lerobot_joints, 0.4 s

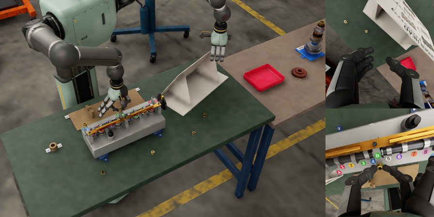R joints 110 16 -123 127 -56 0 -53, 371 -63 163, 0 1 -100, -37 -93 -1, 10, tips 0 -14 145, 23 104 128, 0 13 146, -23 97 134. L joints 128 51 -131 89 -80 23 69, 559 414 317, 1 -1 -100, -60 80 -1, 28, tips 0 24 145, 23 -22 146, 0 -22 146, -23 -23 147. Torso joints 855. Base. Camera 1395 -801 1438, -49 49 -72, 71 70 0
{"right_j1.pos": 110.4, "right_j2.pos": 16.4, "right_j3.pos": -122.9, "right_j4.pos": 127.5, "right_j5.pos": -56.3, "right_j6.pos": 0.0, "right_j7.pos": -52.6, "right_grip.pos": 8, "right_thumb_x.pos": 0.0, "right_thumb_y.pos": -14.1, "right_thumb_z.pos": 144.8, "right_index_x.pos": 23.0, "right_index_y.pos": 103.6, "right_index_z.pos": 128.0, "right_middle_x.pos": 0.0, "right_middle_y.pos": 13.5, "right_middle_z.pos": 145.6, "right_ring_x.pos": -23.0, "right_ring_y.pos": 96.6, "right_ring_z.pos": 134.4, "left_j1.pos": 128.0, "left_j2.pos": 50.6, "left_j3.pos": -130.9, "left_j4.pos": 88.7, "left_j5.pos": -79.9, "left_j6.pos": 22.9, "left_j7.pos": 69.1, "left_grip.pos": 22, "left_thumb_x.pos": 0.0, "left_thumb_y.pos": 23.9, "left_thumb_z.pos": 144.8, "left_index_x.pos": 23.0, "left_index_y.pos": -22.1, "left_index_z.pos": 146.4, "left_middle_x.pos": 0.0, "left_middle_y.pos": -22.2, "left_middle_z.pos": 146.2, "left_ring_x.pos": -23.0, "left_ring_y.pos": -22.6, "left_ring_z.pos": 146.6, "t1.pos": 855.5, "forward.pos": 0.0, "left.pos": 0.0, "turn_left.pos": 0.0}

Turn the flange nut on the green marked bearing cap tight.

{"right_j1.pos": 106.9, "right_j2.pos": 18.5, "right_j3.pos": -119.2, "right_j4.pos": 127.0, "right_j5.pos": -60.8, "right_j6.pos": -1.0, "right_j7.pos": -2.7, "right_grip.pos": 0, "right_thumb_x.pos": 0.0, "right_thumb_y.pos": -7.7, "right_thumb_z.pos": 142.1, "right_index_x.pos": 23.0, "right_index_y.pos": 102.9, "right_index_z.pos": 128.6, "right_middle_x.pos": 0.0, "right_middle_y.pos": 7.6, "right_middle_z.pos": 143.5, "right_ring_x.pos": -23.0, "right_ring_y.pos": 100.2, "right_ring_z.pos": 131.1, "left_j1.pos": 127.9, "left_j2.pos": 50.7, "left_j3.pos": -130.9, "left_j4.pos": 88.8, "left_j5.pos": -79.7, "left_j6.pos": 22.8, "left_j7.pos": 69.2, "left_grip.pos": 23, "left_thumb_x.pos": 0.0, "left_thumb_y.pos": 23.6, "left_thumb_z.pos": 144.5, "left_index_x.pos": 23.0, "left_index_y.pos": -21.9, "left_index_z.pos": 146.3, "left_middle_x.pos": 0.0, "left_middle_y.pos": -23.1, "left_middle_z.pos": 146.2, "left_ring_x.pos": -23.0, "left_ring_y.pos": -22.7, "left_ring_z.pos": 146.5, "t1.pos": 856.8, "forward.pos": 0.0, "left.pos": 0.0, "turn_left.pos": 0.0}
